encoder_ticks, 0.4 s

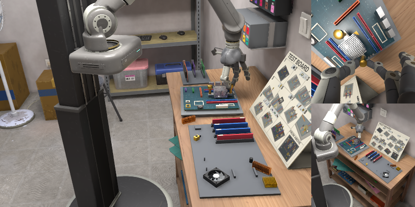R joints -37 47 -5 101 -2 37 -50, 526 301 91, 0 0 -100, 39 92 1, 16, tips 0 -21 175, 30 103 172, 0 18 177, -30 103 173. Torso joints 879. Base. Camera 713 -1104 717, -33 83 -46, 94 34 -7
1630,2585,1990,3194,2022,2472,1482,16,0,-21,175,30,103,172,0,18,177,-30,103,173,879,0,0,2048

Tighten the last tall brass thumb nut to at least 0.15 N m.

1535,2597,1870,3190,2166,2501,1870,2,0,0,166,30,94,176,0,-14,162,-30,95,176,879,0,0,2048
